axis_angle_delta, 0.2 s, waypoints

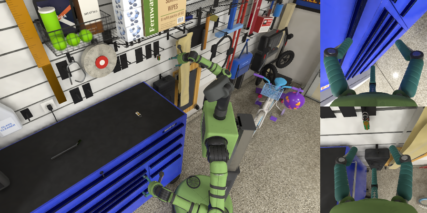R 337 -672 487, 61 -60 -52, -43 -80 42, 82. L 455 223 99, 54 -54 -64, -84 -38 -38, 102. Camera 287 843 1376, 9 -73 -68, -99 -10 -2

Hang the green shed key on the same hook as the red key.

done
